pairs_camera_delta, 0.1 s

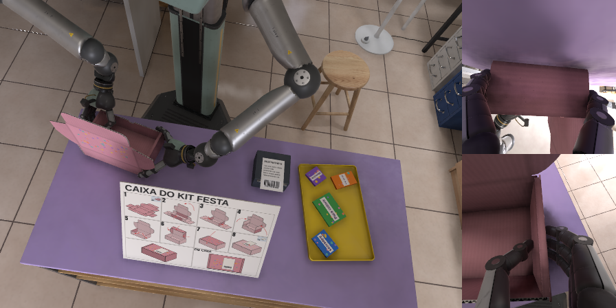R -466 -91 1161, -27 86 44, -93 -35 9, 16, tips 0 -17 144, 23 17 146, 0 17 146, -23 18 146. L -274 -3 1133, -85 -2 53, -30 84 -45, 126, tips 0 86 138, 23 -80 143, 0 -83 140, -23 -87 137. Base. Camera 1899, 10 -44 -89

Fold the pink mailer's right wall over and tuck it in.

R: position x=+0 y=+1 z=+2 rotation rx=-0.1 ry=+0.4 rz=-0.8 grip=-15 thumb thumb_x=+0 thumb_y=+14 thumb_z=-6 index index_x=+0 index_y=-10 index_z=-4 middle middle_x=+0 middle_y=-9 middle_z=-3 ring ring_x=+0 ring_y=-9 ring_z=-3 | L: position x=+1 y=+1 z=+3 rotation rx=-0.1 ry=+0.0 rz=+0.3 thumb thumb_x=+0 thumb_y=-21 thumb_z=+9 index index_x=+0 index_y=+15 index_z=+6 middle middle_x=+0 middle_y=+11 middle_z=+5 ring ring_x=+0 ring_y=+4 ring_z=+2 | base forward=+0 left=+0 turn_left=+0.0
